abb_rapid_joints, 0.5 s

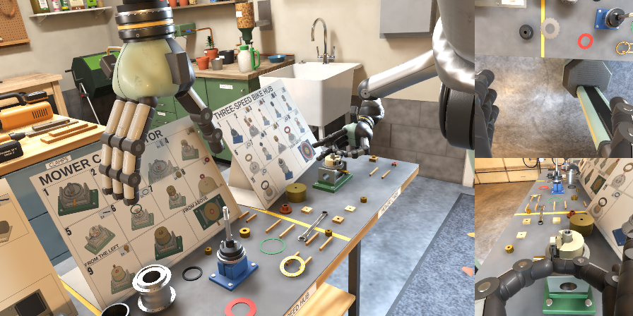R joints 71 51 -100 52 -67 79 85, 530 -293 79, -8 96 -28, 100 9 1, 0, tips 0 -9 129, 23 87 142, 0 5 131, -23 77 145. L joints 2 137 11 120 -71 46 -138, 386 397 361, -1 1 -100, 0 -100 -1, 126, tips 0 76 145, 23 -74 147, 0 -74 147, -23 -74 147. Torso joints 796. Base. Camera 23 641 535, 66 -65 -39, -73 -68 -11
T_ROB_R: MoveAbsJ [70.8,50.6,-99.6,52.3,-67.4,78.6,84.6], vmax, fine, tool0;
T_ROB_R: g_MoveTo 0.0;
T_ROB_R: Set_thumb [0.0,-9.4,129.3];
T_ROB_R: Set_index [23.0,86.6,141.6];
T_ROB_R: Set_middle [0.0,5.2,130.6];
T_ROB_R: Set_ring [-23.0,77.3,145.2];
T_ROB_L: MoveAbsJ [2.1,137.1,10.8,120.4,-71.4,45.6,-138.3], vmax, fine, tool0;
T_ROB_L: g_MoveTo 126.1;
T_ROB_L: Set_thumb [0.0,75.7,144.9];
T_ROB_L: Set_index [23.0,-74.1,146.5];
T_ROB_L: Set_middle [0.0,-74.1,146.5];
T_ROB_L: Set_ring [-23.0,-74.1,146.5];
Set_torso [796.3];
Set_base [0.0,0.0,0.0];

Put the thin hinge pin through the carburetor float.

T_ROB_R: MoveAbsJ [70.4,50.7,-98.7,52.6,-67.7,78.1,84.7], vmax, fine, tool0;
T_ROB_R: Set_thumb [0.0,-4.7,126.4];
T_ROB_R: Set_index [23.0,89.5,139.1];
T_ROB_R: Set_middle [0.0,-2.3,125.9];
T_ROB_R: Set_ring [-23.0,77.4,145.1];
